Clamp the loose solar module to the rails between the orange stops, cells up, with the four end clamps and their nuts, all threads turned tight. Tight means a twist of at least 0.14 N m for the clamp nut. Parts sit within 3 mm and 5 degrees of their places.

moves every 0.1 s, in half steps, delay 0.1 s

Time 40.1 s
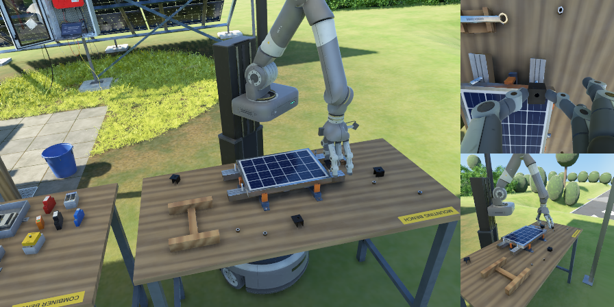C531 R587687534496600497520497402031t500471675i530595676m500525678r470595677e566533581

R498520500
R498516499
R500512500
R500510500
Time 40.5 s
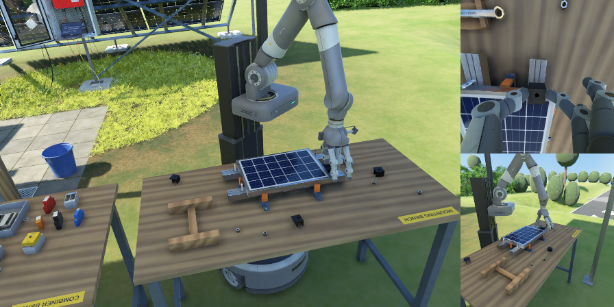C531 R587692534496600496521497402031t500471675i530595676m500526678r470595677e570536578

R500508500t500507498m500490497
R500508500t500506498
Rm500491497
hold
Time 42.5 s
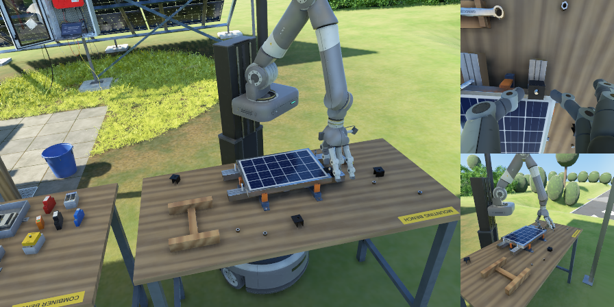C531 R588691534496600494525495403051t500462676i530612666m500536678r470613667e569534580

R560466513487444489500i500508494r500507494
R582484518485430487500
R599500520485422489500r500509492
R607516520493422497500r500505496
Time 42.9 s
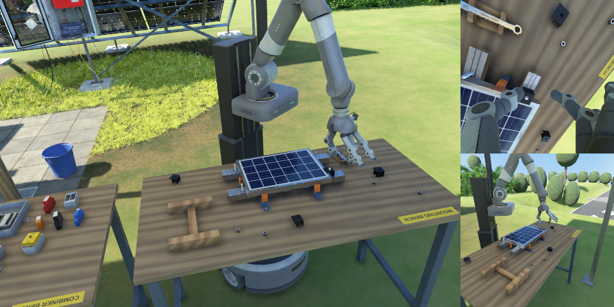C531 R601683537508599486561484422052t500462676i530624657m500537678r470619662e562530585

R612526521499424506500r500505496
R613532519507428513500
R609534518510432518500e565560454
R594532515509444514500e561560463
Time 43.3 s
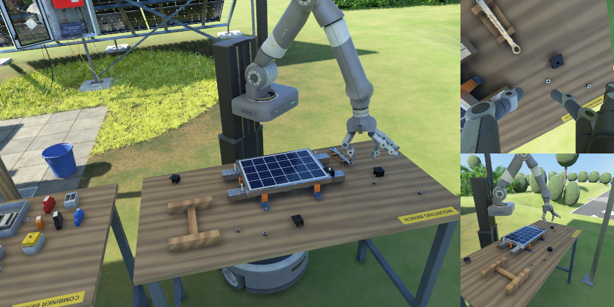C531 R628689542510599493596488475052t500462676i530624657m500537678r470624658e575540575

R577530515509456510500r500502498
R554520510505470505500
R534512504502482500500
R515506501
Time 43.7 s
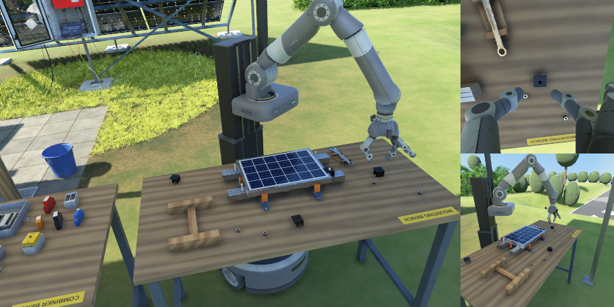C531 R642694545503600500600497503052t500462676i530624657m500537678r470623659e583548571

hold
R500500500
R500500500500500500500
R500500502
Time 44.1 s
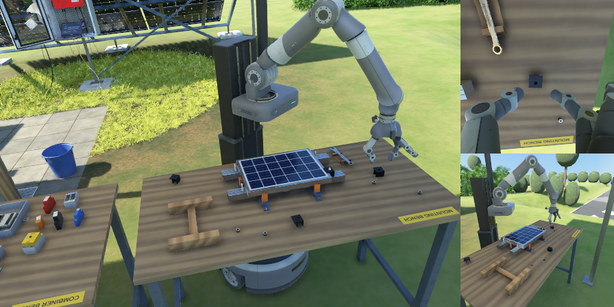C531 R644695545504600500600496507052t500462676i530624657m500537678r470623659e584550571

R500502502
R499514502
R498528500
R498540500
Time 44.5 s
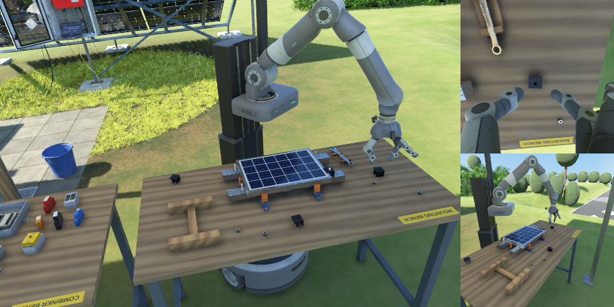C531 R644697545504600500600496507052t500462676i530624657m500537678r470623659e585551570

R500542500
R500538500
R500530500
R500522500
